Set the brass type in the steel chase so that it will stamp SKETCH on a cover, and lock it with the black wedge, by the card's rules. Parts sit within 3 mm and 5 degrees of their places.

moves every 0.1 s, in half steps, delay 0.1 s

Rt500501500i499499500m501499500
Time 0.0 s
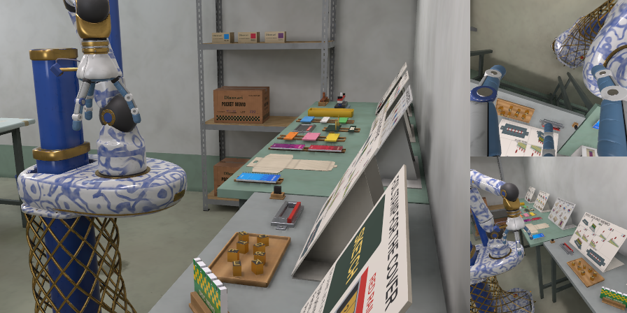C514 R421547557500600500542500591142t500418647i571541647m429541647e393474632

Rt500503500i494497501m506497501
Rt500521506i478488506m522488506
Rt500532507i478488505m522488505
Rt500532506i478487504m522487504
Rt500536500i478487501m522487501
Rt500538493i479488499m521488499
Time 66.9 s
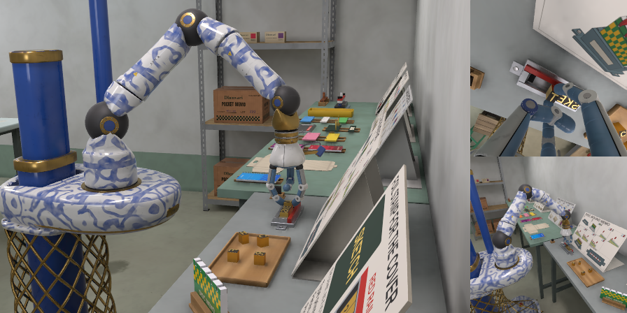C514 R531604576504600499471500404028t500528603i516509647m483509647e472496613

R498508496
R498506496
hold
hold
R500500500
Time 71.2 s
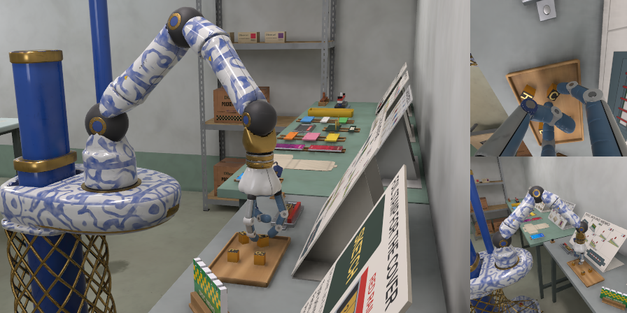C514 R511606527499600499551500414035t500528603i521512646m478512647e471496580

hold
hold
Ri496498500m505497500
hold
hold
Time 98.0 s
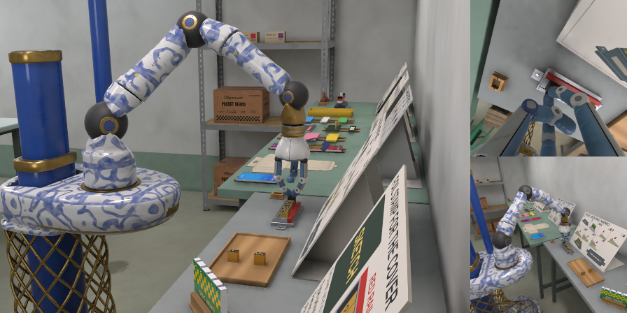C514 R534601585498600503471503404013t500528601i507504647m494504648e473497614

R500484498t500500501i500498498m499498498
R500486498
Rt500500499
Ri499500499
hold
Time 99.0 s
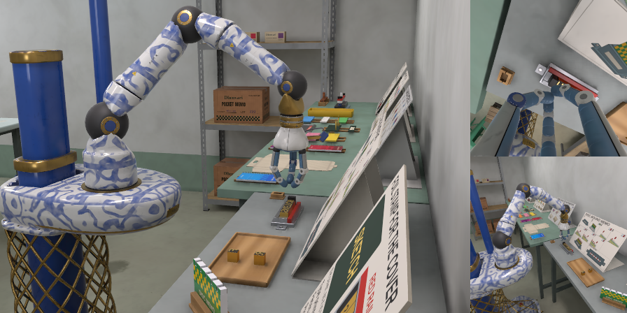C514 R533595586498600504471503404003t500501638i512506647m488507647e469494614

R457436509t500474503i517510500m483510500
R455440510t500476501i517510500m483510500
R461454509t500481500i514508500m486508500
R469468506
R484482503
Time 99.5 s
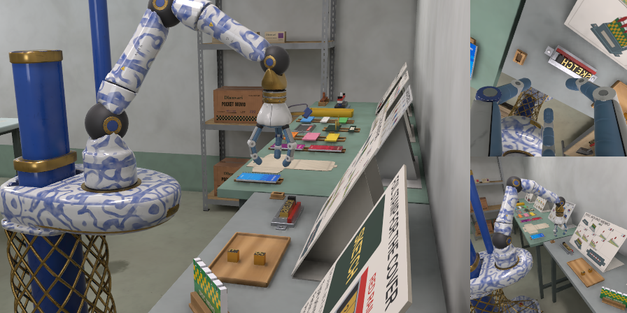C514 R522579589499600504471504404068t500458646i536521647m464521647e455484613

hold
hold
hold
hold
hold
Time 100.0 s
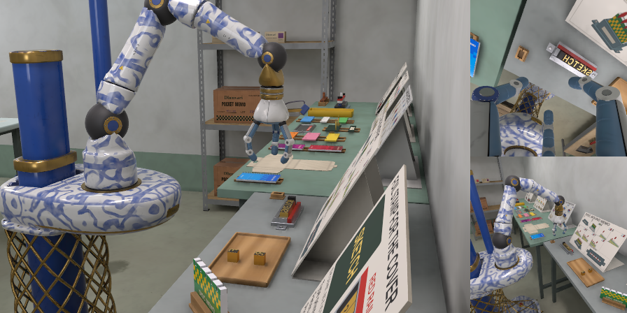C514 R521578589498600504471503404073t500455646i538522647m461522647e452482613

hold
hold
hold
hold
hold
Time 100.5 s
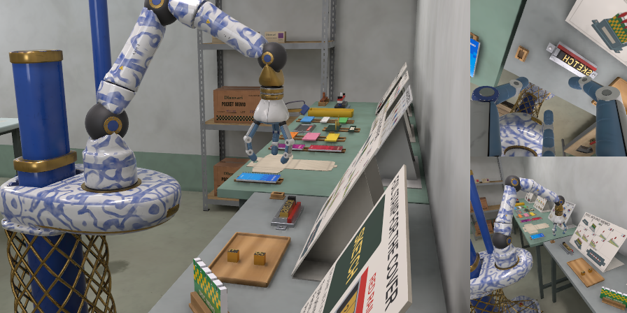C514 R521578589498600504471503404073t500455646i538522647m461522647e452482613

done
